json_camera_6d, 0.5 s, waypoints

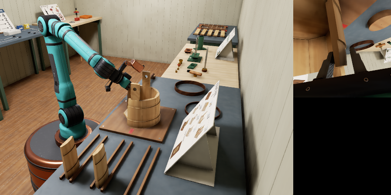R -58 -45 1296, 66 44 61, -44 -42 79, 35. Base. Camera 1489, 2 -89 -45
{"arm": {"position": [-0.058, -0.045, 1.296], "rotation": [-0.603, 0.793, 0.089, -0.442, -0.424, 0.790], "gripper": 0.035}, "base": [0.000, 0.000, 0.000]}

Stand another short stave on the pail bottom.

{"arm": {"position": [-0.069, -0.067, 1.280], "rotation": [-0.604, 0.792, 0.089, -0.441, -0.424, 0.791], "gripper": 0.035}, "base": [0.000, 0.000, 0.000]}
